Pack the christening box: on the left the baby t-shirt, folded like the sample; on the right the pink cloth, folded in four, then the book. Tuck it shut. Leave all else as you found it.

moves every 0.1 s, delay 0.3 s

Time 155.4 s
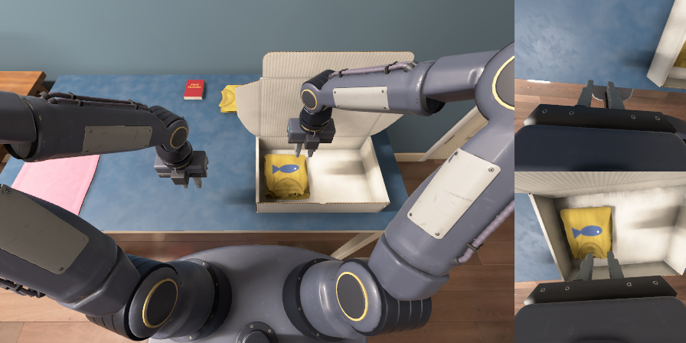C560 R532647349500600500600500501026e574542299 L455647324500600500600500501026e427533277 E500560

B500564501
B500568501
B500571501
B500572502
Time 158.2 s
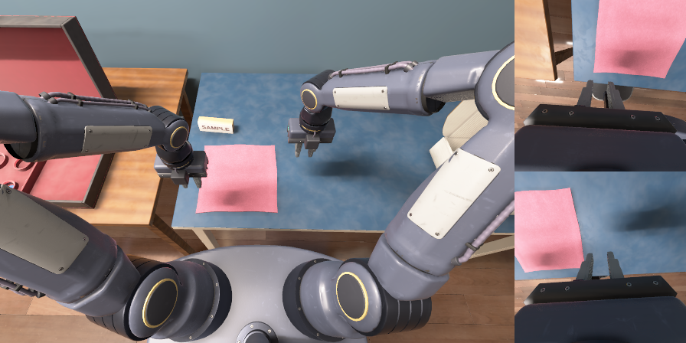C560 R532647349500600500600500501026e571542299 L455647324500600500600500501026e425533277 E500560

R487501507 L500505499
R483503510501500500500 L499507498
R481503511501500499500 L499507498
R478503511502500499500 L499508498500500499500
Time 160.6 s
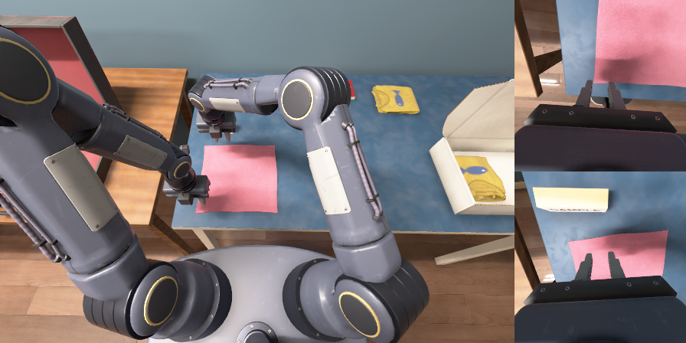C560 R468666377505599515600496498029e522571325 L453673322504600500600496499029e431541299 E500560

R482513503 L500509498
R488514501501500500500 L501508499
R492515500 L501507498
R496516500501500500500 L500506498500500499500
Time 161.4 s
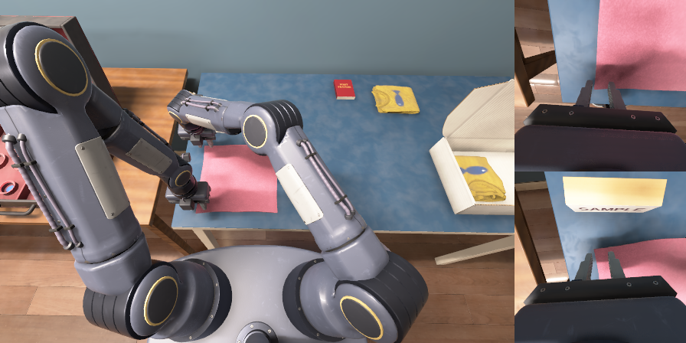C560 R453679379506598517600495498029e506589325 L453681321505600500600495499029e435546308 E500560

R501499499
hold
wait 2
R502499499
hold
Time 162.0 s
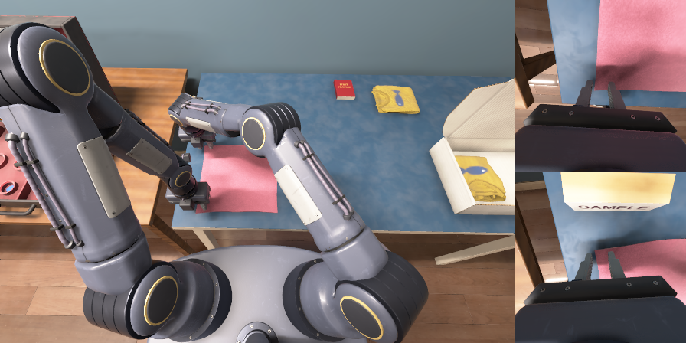C560 R453681379505598517600495498029e505591325 L453681321505600500600495499029e435547308 E500560

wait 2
R501500499 L501501499
R501502499 L501503498
R502505499 L501505498
R502506500 L501506499501501500500
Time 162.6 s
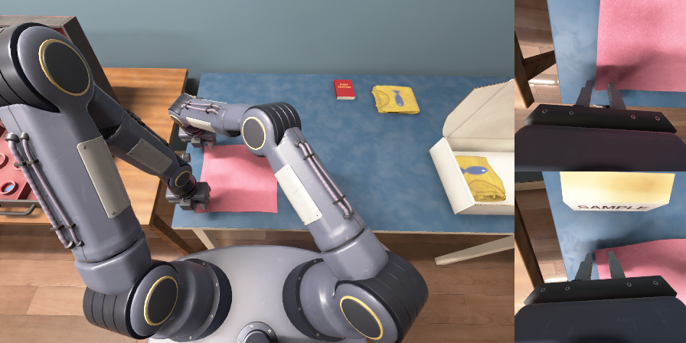C560 R453681379505598517600495498029e506590325 L453681321505600500600495499029e435547308 E500560

R502507500500499500500 L501506499
R502506500 L502506498
R502506499500500500497 L501505498
R502505499500500500496 L501503498
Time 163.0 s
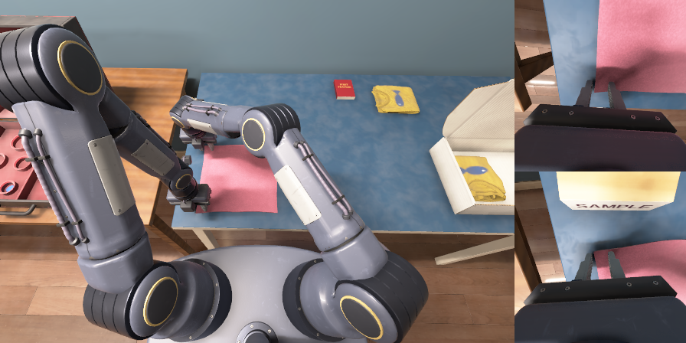C560 R453684380505598517600495498029e505591325 L453684321506600500600494498029e437548311 E500560

R502504499500500500509 L501502498
R502503499
R502503499500500500490
R501502499500500501503 L501501499
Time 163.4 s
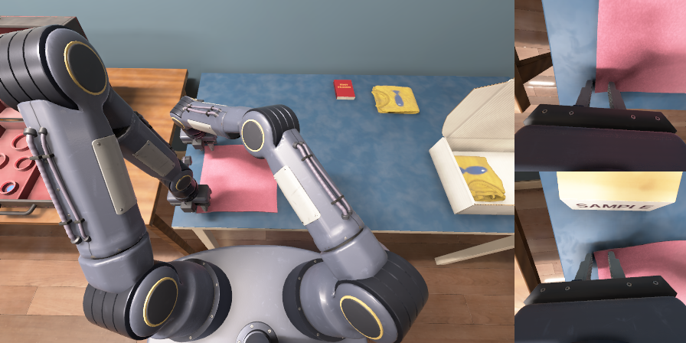C560 R453684380506598517600495499029e505592326 L453684321506600501600494498029e438549312 E500560

hold
hold
R500502499500500500500
R501502499
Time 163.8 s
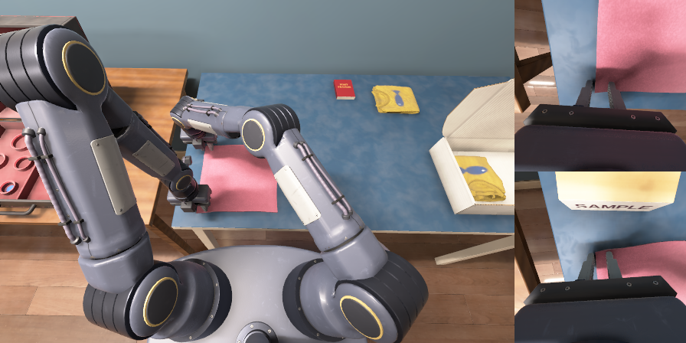C560 R453684380506598517600495499019e505592326 L453684321506600500600494498029e438549311 E500560

hold
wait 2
R502502499500500500496 L501501498500500501496
R503502499 L502501498
R504502499500500501492 L504501499500500500491
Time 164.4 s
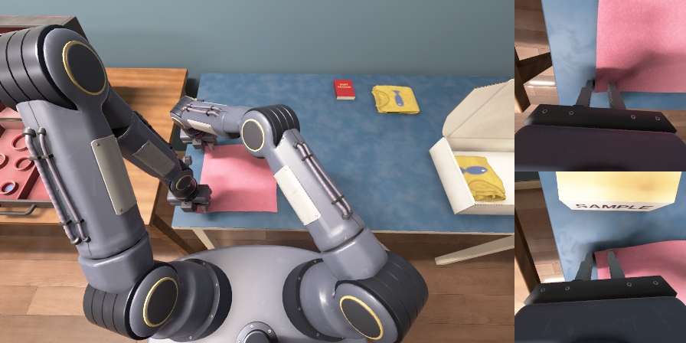C560 R453684380506598517600494499028e505592325 L453684321506600500600494498029e438549311 E500560

R505502499 L504501499
R504502499500500500490 L502502499500500501496
R503503499 L502502499
R502503499500500500496 L502501499499500500496
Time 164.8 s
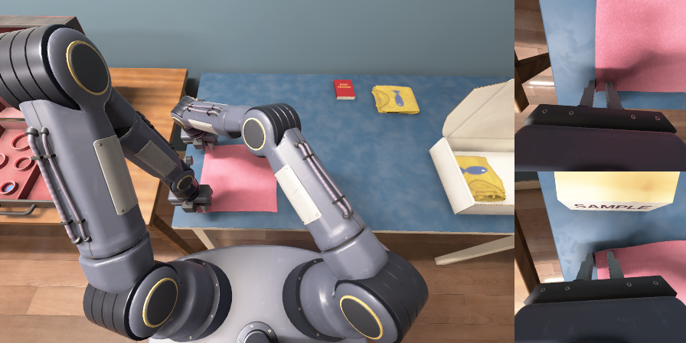C560 R454684380505598517600495499020e506591326 L454684321506600501600494498020e439548311 E500560

R503502499 L503501499
R502503499500500500495 L502502499500500500495
hold
R501502498 L500501498
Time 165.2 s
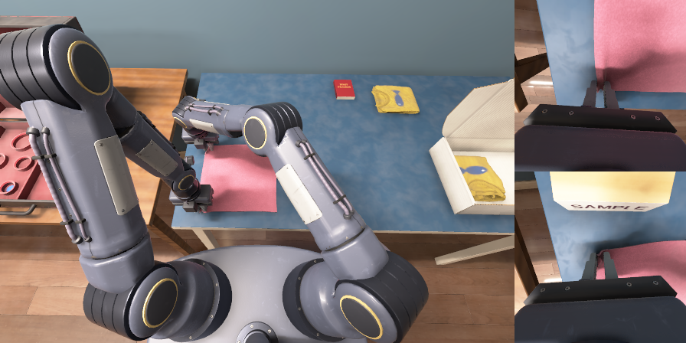C560 R455684380506598517600494499013e506591326 L455684321506600500600494498012e439548312 E500560

hold
R501503499 L500502498
hold
hold
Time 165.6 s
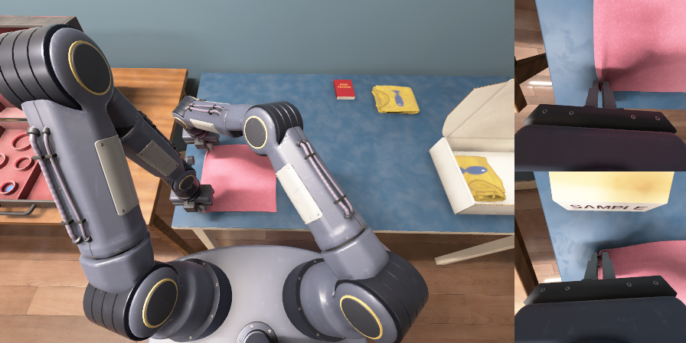C560 R455684380506598517600494499007e506590326 L455684321506600501600494498007e440548311 E500560

R501502499
hold
hold
L500501498
hold
L500502498
hold
R501503499
hold
hold
R501502499
hold
hold
hold
hold
hold
R501503499
L500501498
R501502499
L500502498
hold
hold
hold
hold
R501503499
hold
hold
R501502499
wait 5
R501503499 L500501498
hold
R501502499 L500502498
hold
hold
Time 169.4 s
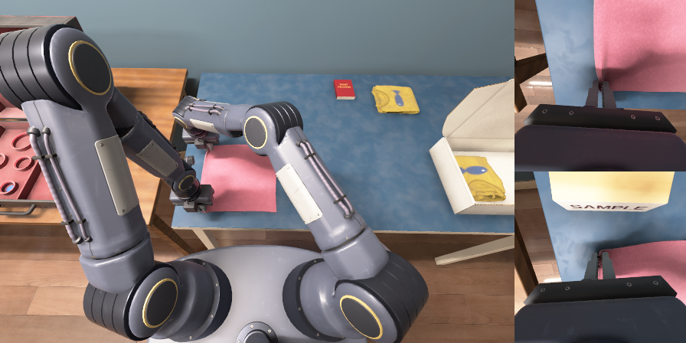C560 R455684380506598517600494499007e506591326 L455684321506600501600494498007e440548311 E500560

hold
hold
hold
hold
R501503499
hold
R501502499
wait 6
R501503499 L500501498
hold
hold
hold
R502498499500500501500 L501498498500500502500
R503494498500500502500 L502494498
R504490499500500503500 L503490499500500503500
R504488499500500503495 L504488499500499503500
R505486500500500503500 L506486499500499503495
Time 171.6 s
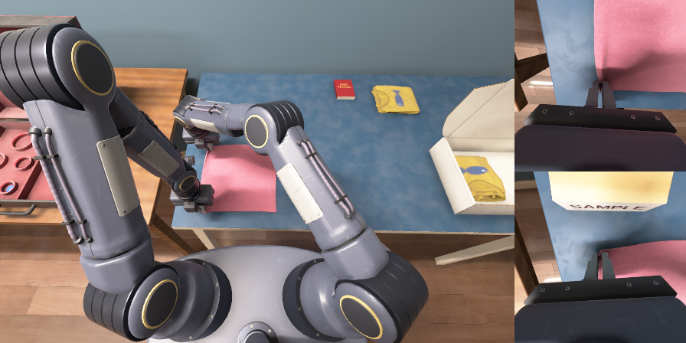C560 R455683379505598517600495499006e507590326 L455683321505600501600496498006e441548311 E500560

R506486499499500503500 L507486499500500503500
R509485499499500503500 L508486499500500504500
R510485499499500504500 L510486499499500504500
R512485499500499504500 L512485500499500504500
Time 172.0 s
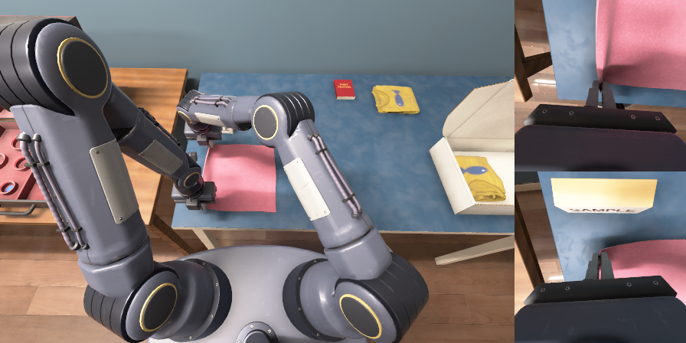C560 R457678380501599517600499499004e511585326 L457678321500600501600500499006e443544306 E500560

R513485500500499504500 L514486500500500504500
R515485500499500504500 L516486499500500504500
R517486499499500504500 L517486499500500504500
R519488499499500504500 L518487500500500504500
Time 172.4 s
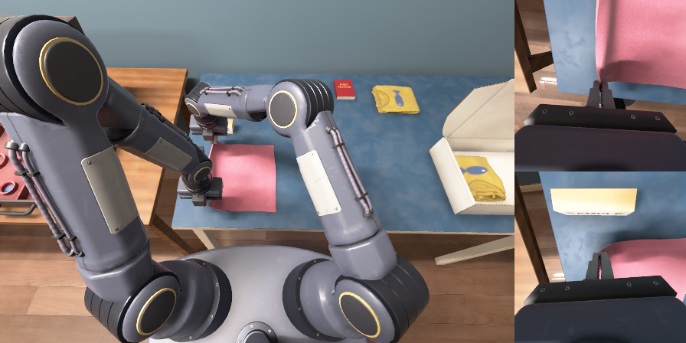C560 R462672379495599516600505500004e518578327 L461672321495600500600505499004e445540301 E500560

R521488500499500505500 L521488500500500504500
R522489499499500505500 L523490499500500505500
R523491499500499505500 L523492499500500505500
R524493500500499504500 L524494499500500505500
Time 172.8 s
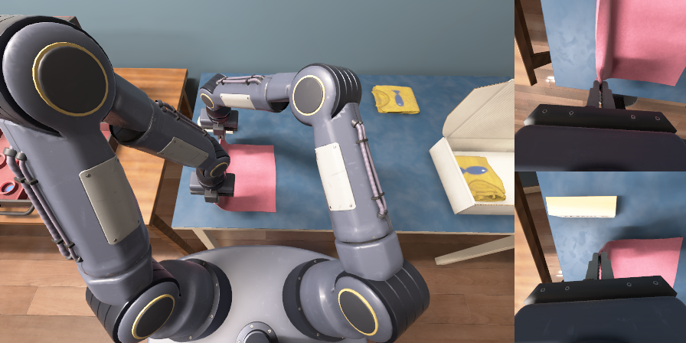C560 R469666380489598515599511500004e527571327 L469666321489599500599511499004e450538297 E500560

R524495500499500504500 L524495500500500504500
R525497500499500505500 L524497500500500504500
R524499499499500505500 L524500499500500505500
R523501499499500504500e528502501 L523502499500500505500
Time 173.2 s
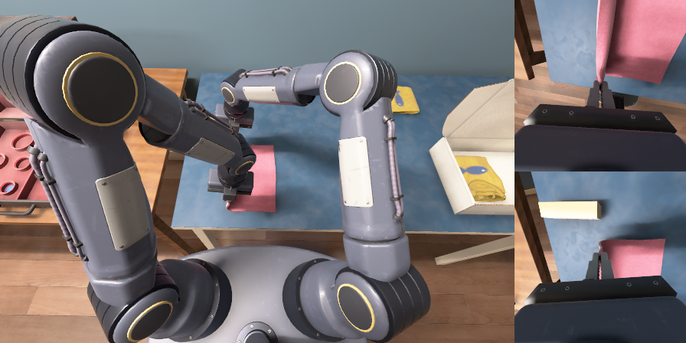C560 R479663380483598514598517500004e538566327 L479663321482598500598518499004e458537295 E500560

R523503499499499504500 L523503500500500504500
R522506500499499505500 L522505500500500504500
R520507500500500505500 L520507500500500504500
R518508499500500504500 L518509499501500504500
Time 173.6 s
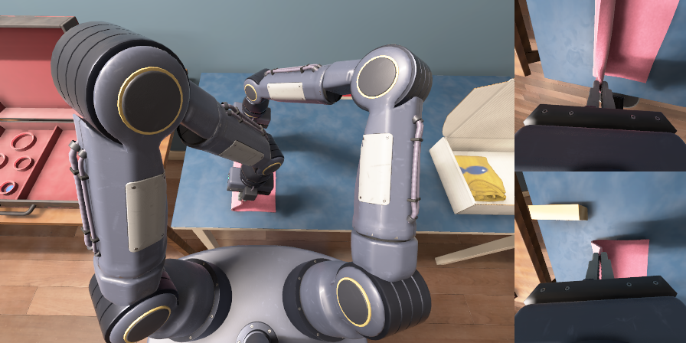C560 R489663380476596512597524500004e550565327 L489663321475597500597525499004e468540296 E500560

R517510499499500504500 L517510499501500504500
R515511499499500504500 L515511499500500504500
R513512499499500504500 L513512500500500504500
R511512500500500504500 L511513500500500504500
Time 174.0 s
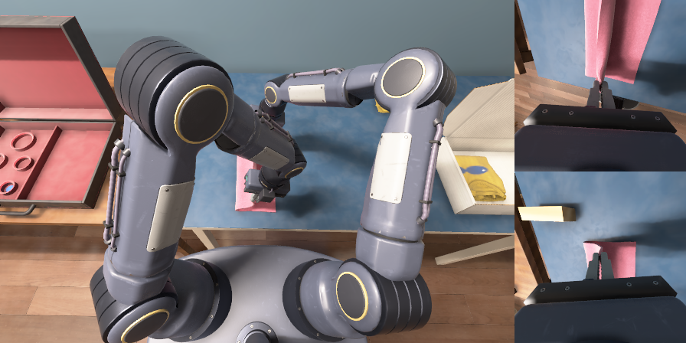C560 R498666380470595511595530501004e560567327 L498666321469595500595531499004e478544298 E500560

R509512500500500504500 L509512499500500503500
R507512499499499503500 L507512499500500503500
R505512499499499503500 L505512499500500503500
R505511499500500503500 L504511499500500503500
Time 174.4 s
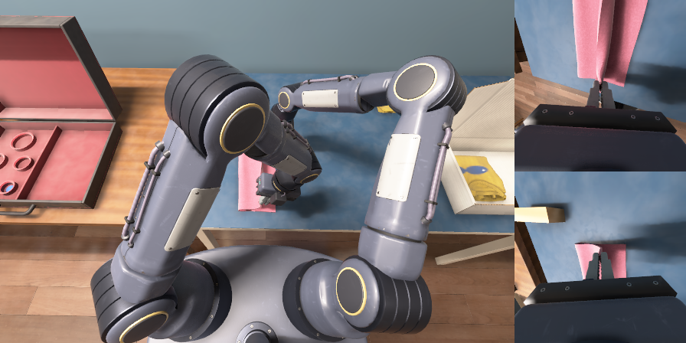C560 R504672380464593510593536500004e568571328 L503672322463593500593537499003e488551299 E500560

R504510499500500503500 L503510499500500503500
R502510499500500503500 L502510499
R501508499 L501509499501500502500e506510505
R500504499500500501500 Le503506504
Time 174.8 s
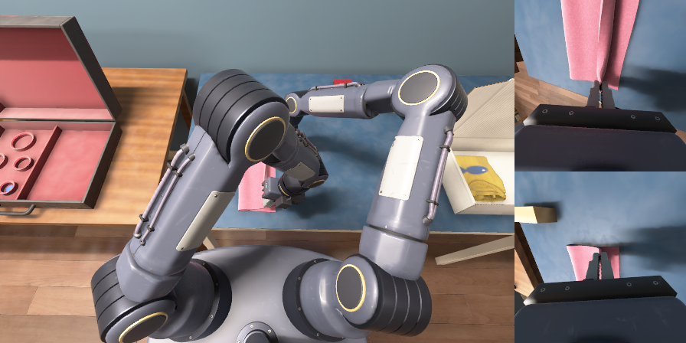C560 R506677380460591509592540501004e572576329 L506677322459591500591541499003e494556300 E500560

R499501499
hold
L499500499
hold
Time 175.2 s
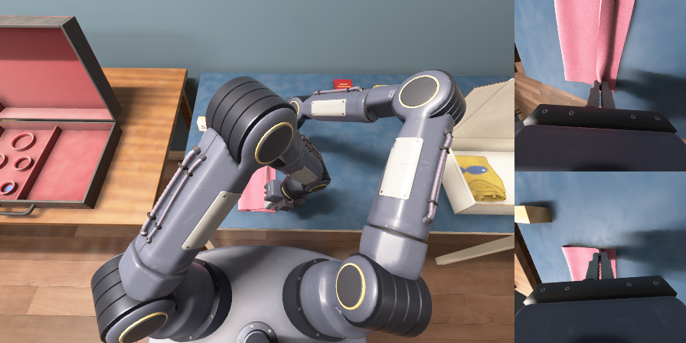C560 R507680380458590509591542501004e574579330 L507680322457590500590543499003e497560302 E500560

hold
hold
R498499500 L498499500
hold
L498500499
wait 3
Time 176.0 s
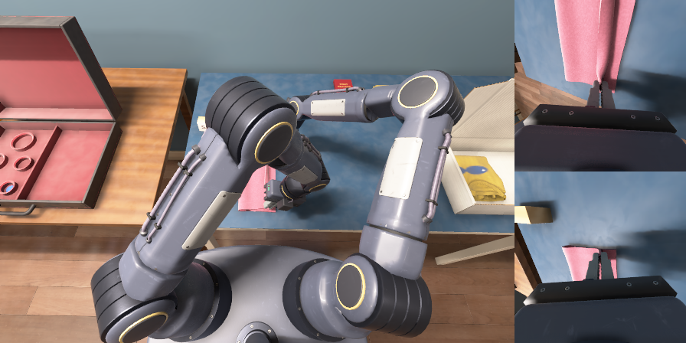C560 R507680380458590509591542501004e574579330 L507680322457590500590543499003e497560302 E500560

R500499498500500497500 L500498498500500496500
R501498498500500493512 L501497498500500492512
R502497499500500491500 L502497498500500490500
R503498500500501490522 L503498499500500491522
R504498500500501490500 L504499499500500490500
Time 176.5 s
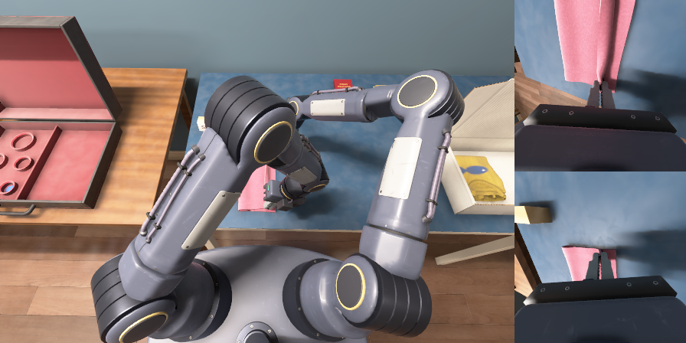C560 R507680380459591509591541501004e573579330 L506680321459591500591541499003e495559302 E500560

R504498499500501489500 L504500499500500489500
R505499498500500489500 L505499499500500489500
R506499498500500490500 L506498499499500490500
R508498499500500491500 L508498499499500491500
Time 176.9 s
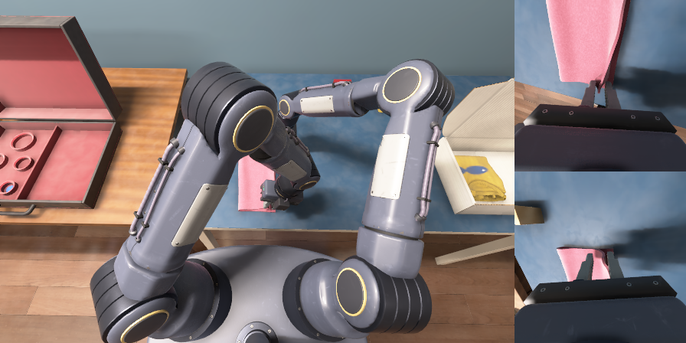C560 R508679380473596509596527500026e565573330 L508679321473596500596527499024e489555303 E500560

R508497499500500491500 L509497499500500491500
R508495499500501491500 L508494499500500492500
R506491499500501492500 L506492499500499493500
R504487499500500494500 L504488500500500493500
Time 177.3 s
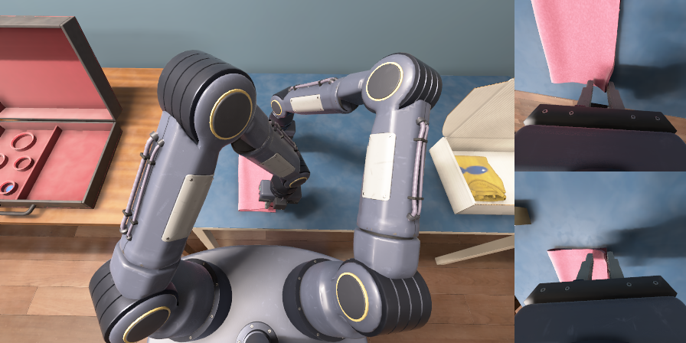C560 R511679380488599509599513499026e557570329 L511679321488599499599512499025e483552305 E500560

R501485499500500496500 L501486499500500495500
R500490500500500497500 L499490499
R499496499
hold
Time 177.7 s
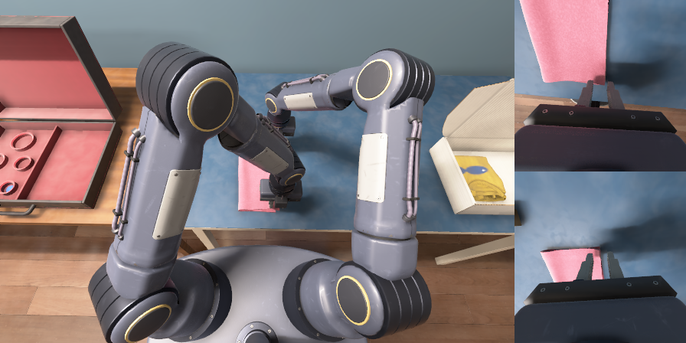C560 R514676380499600509600501499026e552567327 L514676321499600499600501499025e478550305 E500560

hold
R502497499500497501518 L495497500501503499518
R504495499501494501500 L491495500501507498500
R505494499501492501500 L488494500501509498500
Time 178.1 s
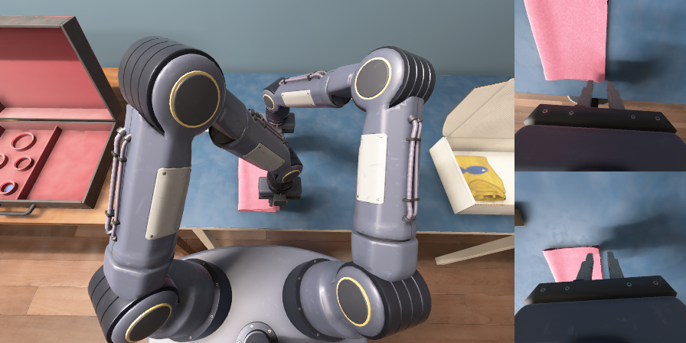C560 R514673380502600509600499499026e551565327 L514673321501600500600499499025e475548305 E500560

R504493499500490502500 L487493501501509498500
R505493499500489502500 L485493502501510498500
R505493499500489502500 L485493502501511498500
R505493499500488502500e517502499 L484493503501512498500
